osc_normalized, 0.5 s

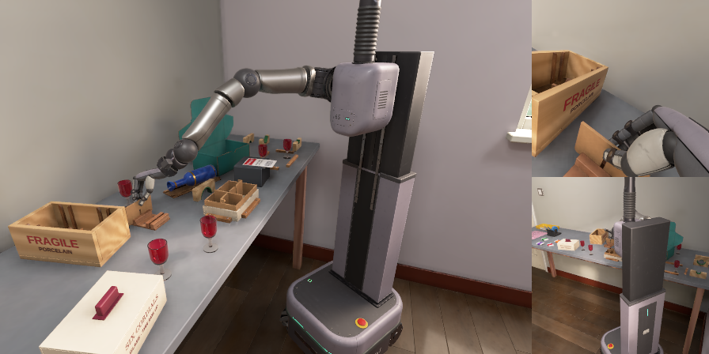R 728 -219 59, 45 23 -86, 63 -77 12, 0, tips 13 32 104, 17 45 106, 3 44 104, -11 41 103. Base. Camera 886 632 468, -54 -75 -39, -81 59 0

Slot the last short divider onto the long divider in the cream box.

[-0.097, 0.028, 0.402, 0.001, 0.001, -0.146, 0.99, 0.000, 0.000, 0.000, -0.003, -0.005, -0.006, 0.000, 0.000, 0.000, 0.000, 0.000, 0.000, 0.000, 0.000, 0.000]
